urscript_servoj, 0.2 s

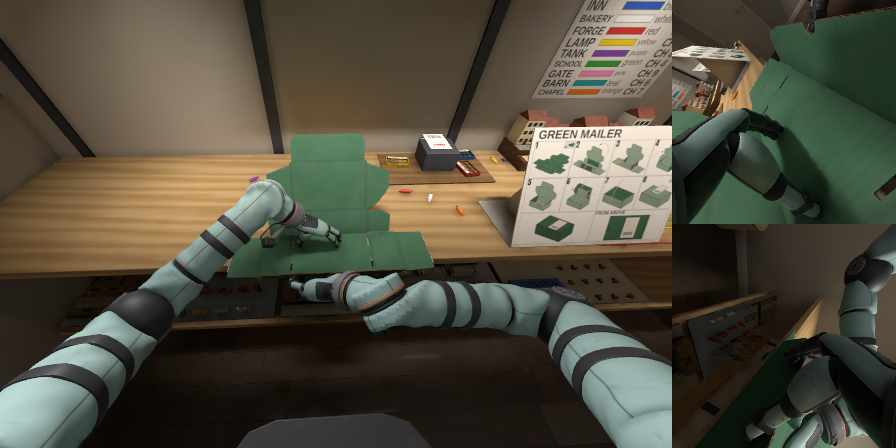R joints 51 38 -64 128 35 -70 4, 420 17 900, 76 4 -64, -8 100 -4, 81, tips 15 -11 103, 18 89 104, 5 90 105. L joints 56 23 -34 77 94 -87 -26, 545 18 863, 15 -3 -99, 0 100 -3, 81, tips 12 11 103, 18 -89 104, 3 -90 105. Torso joints 237. Base. Head -3 39. Camera 144 -4 1363, 69 -4 -73, -5 -100 1
servoj([0.8944, 0.6684, -1.1131, 2.2355, 0.6084, -1.2169, 0.0705]) # right
rq_move(0) # right
set_thumb([0.015, -0.011, 0.103]) # right
set_index([0.018, 0.089, 0.104]) # right
set_middle([0.005, 0.090, 0.105]) # right
servoj([0.9751, 0.3928, -0.5906, 1.3494, 1.6426, -1.5142, -0.4526]) # left
rq_move(0) # left
set_thumb([0.012, 0.011, 0.103]) # left
set_index([0.018, -0.089, 0.104]) # left
set_middle([0.003, -0.090, 0.105]) # left
set_torso([0.237])
set_base([0.000, 0.000, 0.0000])
set_head([-0.0517, 0.6794])

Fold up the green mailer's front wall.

servoj([0.9705, 0.7024, -1.0698, 2.1494, 0.7723, -1.1119, 0.0370]) # right
set_thumb([0.011, -0.011, 0.103]) # right
set_index([0.018, 0.089, 0.105]) # right
set_middle([0.002, 0.089, 0.105]) # right
servoj([0.9726, 0.3836, -0.5969, 1.3263, 1.6352, -1.5107, -0.4645]) # left
set_thumb([0.016, 0.006, 0.104]) # left
set_index([0.018, -0.090, 0.104]) # left
set_middle([0.005, -0.091, 0.106]) # left
set_base([0.000, 0.000, 0.0001])
